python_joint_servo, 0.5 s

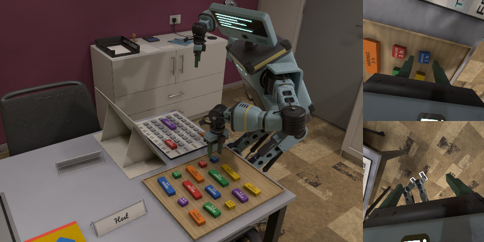R joints 33 125 10 136 123 -72 64, 335 -333 229, 0 1 -100, -35 -94 -1, 110. L joints 117 80 -96 119 85 -82 -26, 415 401 53, -1 0 -100, -91 -41 1, 48. Torso joints 338. Base. Camera 839 1611 945, -18 -85 -50, -98 19 4
right.servo_j([0.568, 2.180, 0.178, 2.372, 2.146, -1.262, 1.115])
right.gripper.move(0.110)
left.servo_j([2.050, 1.388, -1.673, 2.080, 1.476, -1.429, -0.446])
left.gripper.move(0.048)
torso.move(0.338)
base.move(0.000, 0.000, 0.000)

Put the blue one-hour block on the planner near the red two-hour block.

left.servo_j([1.989, 1.371, -1.696, 2.063, 1.427, -1.362, -0.362])
